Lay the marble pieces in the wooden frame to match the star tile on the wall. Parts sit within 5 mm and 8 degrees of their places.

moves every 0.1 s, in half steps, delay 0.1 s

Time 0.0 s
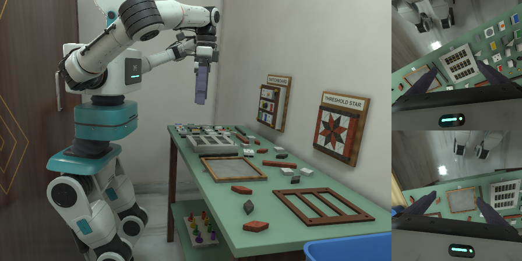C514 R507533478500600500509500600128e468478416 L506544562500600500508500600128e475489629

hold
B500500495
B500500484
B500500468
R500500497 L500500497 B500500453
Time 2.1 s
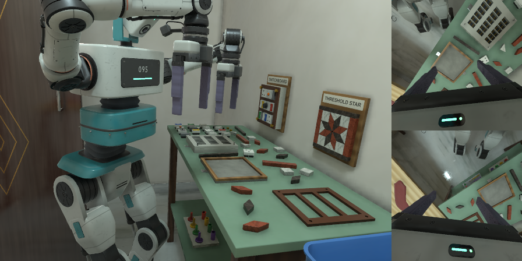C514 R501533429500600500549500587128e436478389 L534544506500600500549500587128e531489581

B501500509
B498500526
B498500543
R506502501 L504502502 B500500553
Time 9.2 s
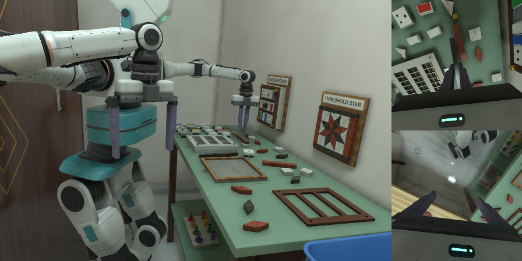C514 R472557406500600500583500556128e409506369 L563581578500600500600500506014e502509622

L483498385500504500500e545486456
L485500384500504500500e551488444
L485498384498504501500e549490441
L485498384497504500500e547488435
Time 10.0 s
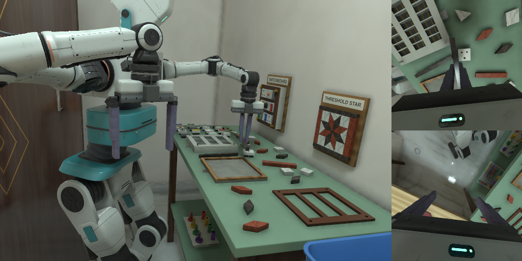C514 R472557406500600500583500556128e409506369 L556581526500600500600500500014e523504596

L485500388499504498500e527490410
L485500398497504500500
L488500416498504501500
L492504437
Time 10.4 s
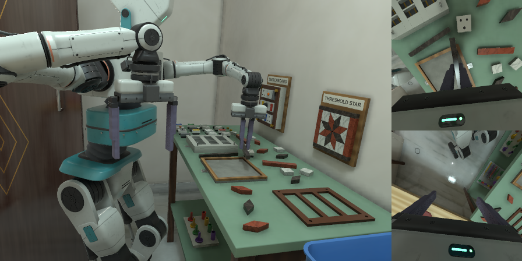C514 R472557406500600500583500556128e409506369 L553581502499600500600501496014e530503575

L495530462499502498500
L498552480
L499540491
hold
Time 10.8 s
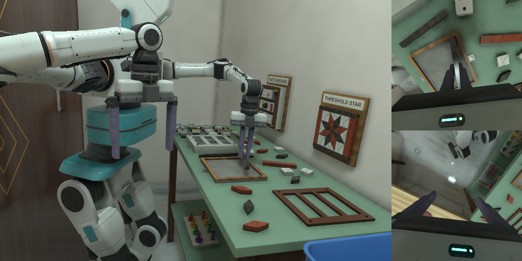C514 R472557406500600500583500556128e409506369 L552589494500600500600500495014e531507565

hold
hold
hold
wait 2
L501508502
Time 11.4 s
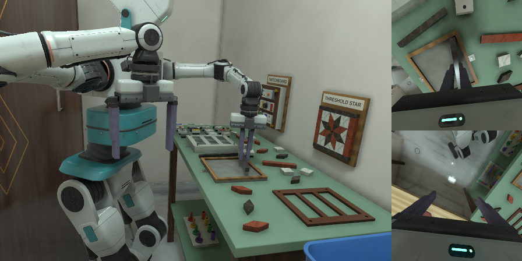C514 R472557406500600500583500556128e409506369 L552589494500600500600500495014e532508565

L501518502
L501522502
L501520502500498500500e500504497
L510512503500486500500e500502497
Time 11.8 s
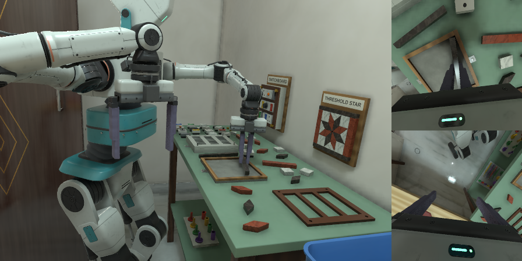C514 R472557406500600500583500556128e409506369 L552593495500600500600500495014e532510565

L521504505500470500500e500502497
L526502506500464500500e500502497
L523500506500468500500e501500494
L518500505499480498500
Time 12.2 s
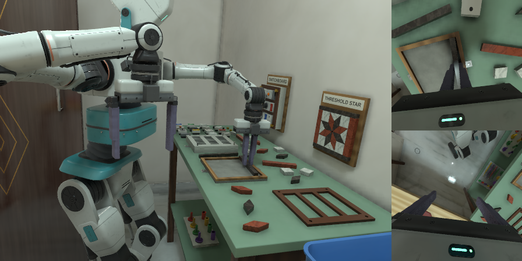C514 R472557406500600500583500556128e408505369 L557594496500600500599500517014e532510564

L511502502
L506502501
L503500500500500500510
L503500500500500500507
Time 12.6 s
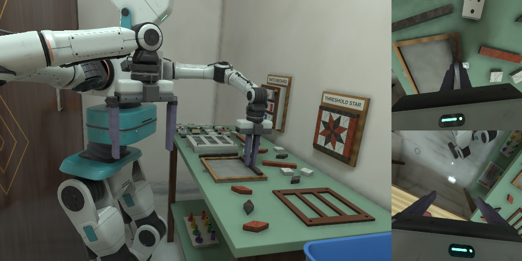C514 R472557406500600500583500556128e408505369 L558595496500600500597500523014e532510564

hold
hold
hold
hold
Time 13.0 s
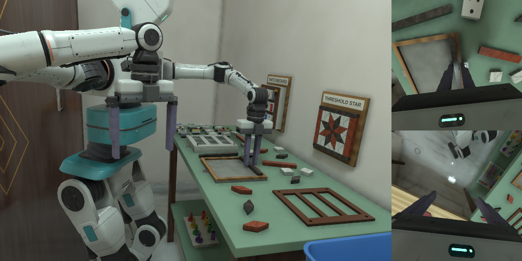C514 R472557406500600500583500556128e408505369 L559595496500600500597500523024e532510564

hold
hold
hold
L498486501
L500470503500500500515
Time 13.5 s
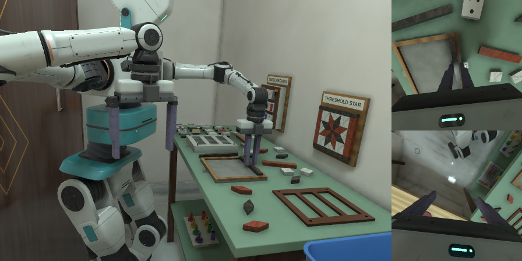C514 R472557406500600500583500556128e408505369 L559594496500600500597500523021e532510564

L501458516500494500500
L502456535500484500500
L506470561500474500500
L510486581500466500500e488488567
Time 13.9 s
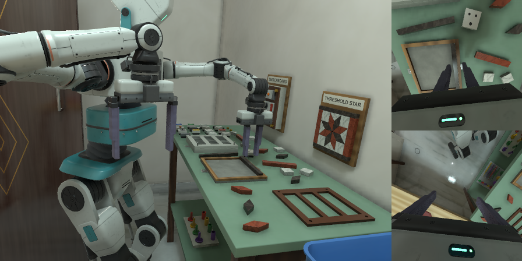C514 R472557406500600500583500556128e408505369 L559586502501600500595500531036e531506569

L512498597501460502500e480488580
L513498606501456502500
L512496608500454500500
L512494611500454500500
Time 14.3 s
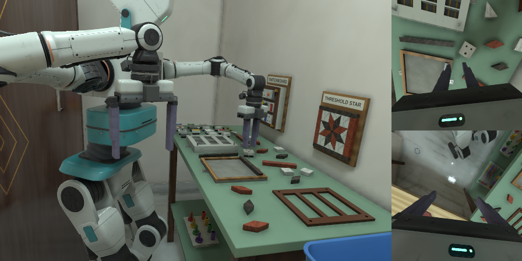C514 R472557406500600500583500556128e408506369 L562584524500600500580500559036e527504587

L512496611501454502500
L512498608501454502500e459496567
L512500604501456502500
L512500597500458500500
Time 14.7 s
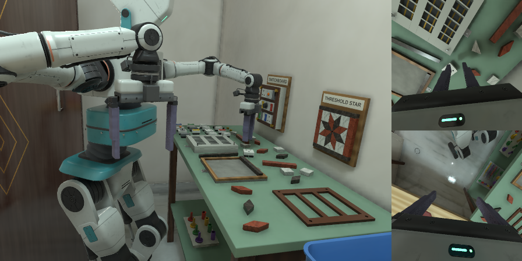C514 R472557406500600500583500556128e408506369 L564584548500600499554500584036e518505604

L509500579502466499500
L507504559503476500500
L506528537501484502500
L502550520500492500500
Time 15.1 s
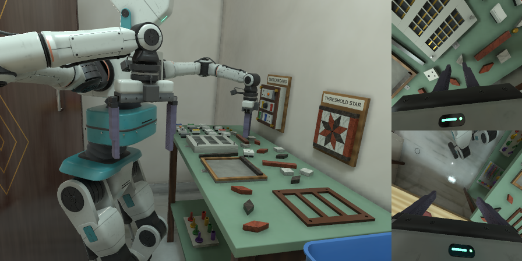C514 R472557406500600500583500556128e408506369 L566585564500600500533500594036e511506614

L501536509
hold
hold
L499500498
hold
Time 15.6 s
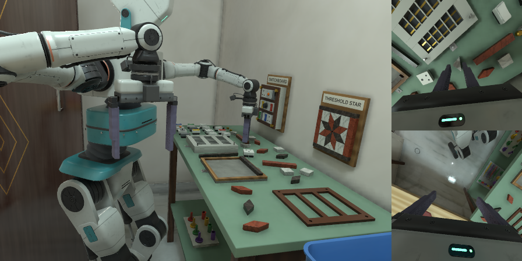C514 R472557406500600500583500556128e408506369 L566591566500600500531500595036e511509614

hold
hold
L500514500
L500526500
L502524499
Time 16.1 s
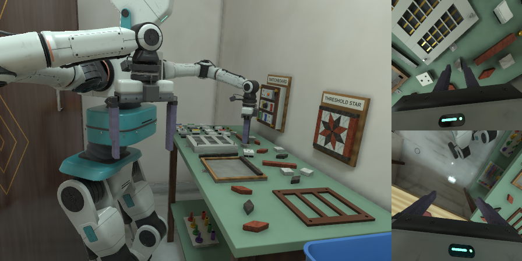C514 R472557406500600500583500556128e409506369 L566593566500600500531500595036e511509614

L500516500500498500464
L500508500
L500502500500500500500
hold
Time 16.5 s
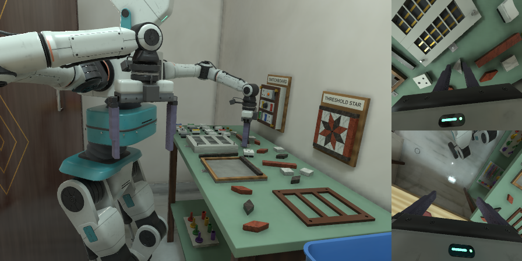C514 R472557406500600500583500556128e409506369 L566596566500600500531500595027e511510614

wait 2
L500498500
L500488500
L500476500
L500462500e495482503
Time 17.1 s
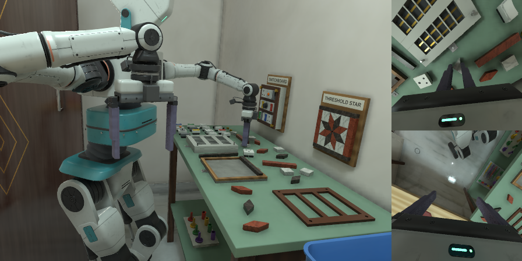C514 R472557406500600500583500556128e409506369 L566595566500600500531500595026e511510614

L500452497
L497446482501508502500
L494446463500516500500
L488466438500526500500
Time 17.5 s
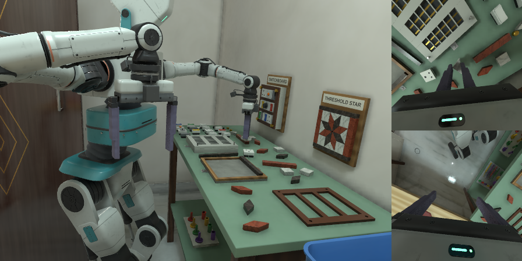C514 R472557406500600500583500556128e409506369 L566585564500600500533500594026e511507614

L483488417500534500500
L481500399500540500500e540488445
L480500387500544500500e541486437
L479500386500546500500e541490430
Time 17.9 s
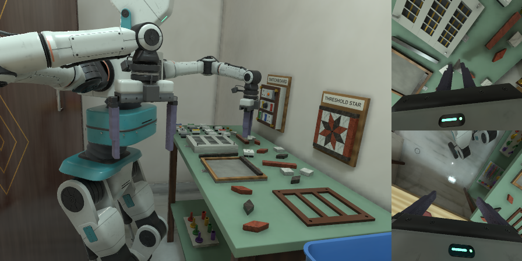C514 R472557406500600500583500556128e409506369 L563581547500600500555500583026e517504605

L477502387498546501500e539496424
L479500386498546501500e536500419
L479502386500546500500e531498412
L479516390499544498500e525506414
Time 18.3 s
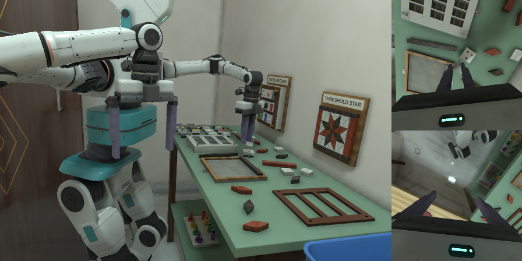C514 R472557406500600500583500556128e409506369 L558581521499600500581500558026e526502588

L481528399499540498500e519512419
L484530418497534500500
L489528439498526501500
L492520461500516500500
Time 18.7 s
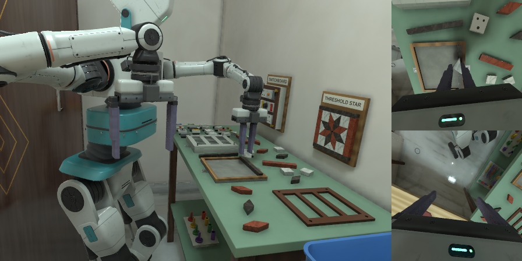C514 R472557406500600500583500556128e409506369 L554586499500600501595500531026e531505569

L497510478499508498500
hold
hold
hold
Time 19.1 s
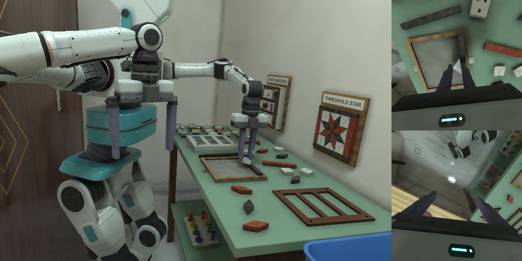C514 R472557406500600500583500556128e409506369 L553588493500600500597500523026e532507564

L500500500
hold
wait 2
L498512501501500492500
L497522500504500485500
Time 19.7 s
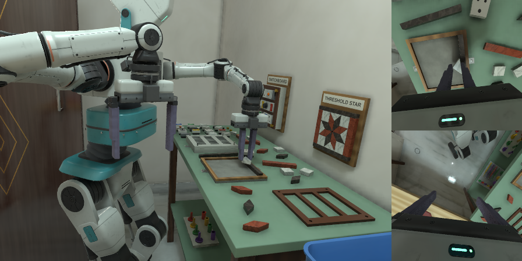C514 R472557406500600500583500556128e408506369 L553589493501600500597499523026e532507564

L497522500505500482500
L500516500503500481500
L501510502502500486500
L500504500501500494510
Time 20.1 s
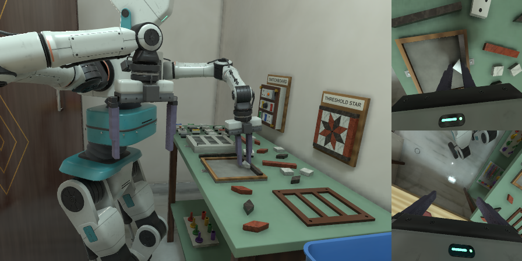C514 R472557406500600500583500556128e408506369 L553593493515599503596485523026e532507563

L500502500502500499507
hold
hold
hold
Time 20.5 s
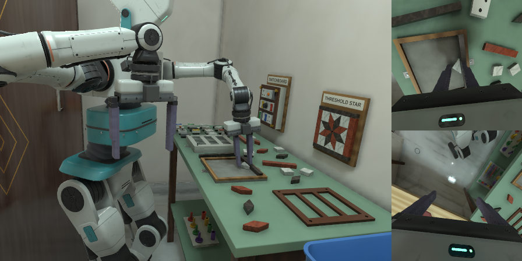C514 R472557406500600500583500556128e409506369 L553594493516599504596483523033e532507562

L506500501
L511500502
hold
hold
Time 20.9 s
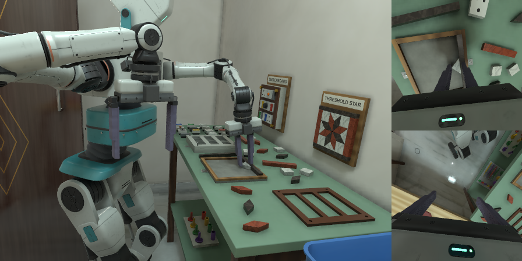C514 R472557406500600500583500556128e408506369 L554594494516599504596484523033e532507562

hold
L497490500
L500478503500500500505
L509464516498508501500
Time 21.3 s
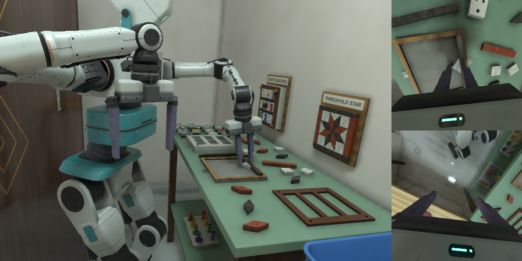C514 R472557406500600500583500556128e408506369 L554592494516599504596484523033e532506562

L518458533500516503500e494474541
L531470559499528506500e492482562
L543486579500538507500
L552496595501546509500
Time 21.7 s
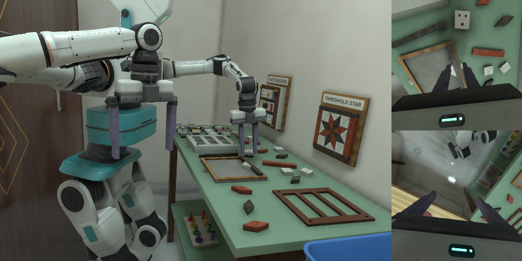C514 R472557406500600500583500556128e409506369 L559585503514599501599486506038e530502571

L556500605501550509500
L558502608501552509500
L557502606503552508500e483506549
L555508600505550507500
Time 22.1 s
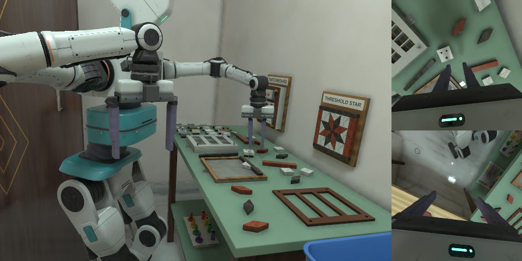C514 R472557406500600500583500556128e408506369 L572585527506600497595494469038e526506589

L554516594505548507500
L543524579505540504500
L533526558504530502500
L521518534503518500500
